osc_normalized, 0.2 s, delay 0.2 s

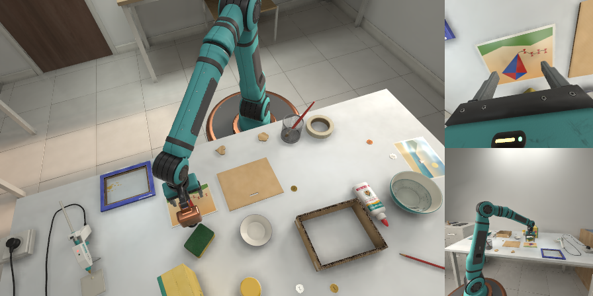R 632 -314 58, 0 0 -100, -27 96 0, 88. Base. Camera 998 -122 890, -56 -5 -82, 5 99 -10

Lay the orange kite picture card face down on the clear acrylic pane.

[0.001, -0.001, -0.089, 0.003, 0.004, 0.000, -0.61, 0.000, 0.000, 0.000]
